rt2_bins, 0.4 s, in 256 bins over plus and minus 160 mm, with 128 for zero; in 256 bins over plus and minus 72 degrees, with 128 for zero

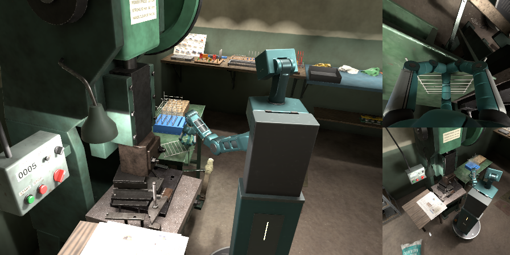R 537 377 817, -7 15 -99, -99 11 9, 0, tips 0 -8 137, 7 4 137, -8 5 137. Base. Camera -963 262 1754, 88 5 -47, 7 -100 3

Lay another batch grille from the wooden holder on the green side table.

0 129 127 116 122 125 128 255 128 129 127 128 128 128 128 128 128 128 128 128
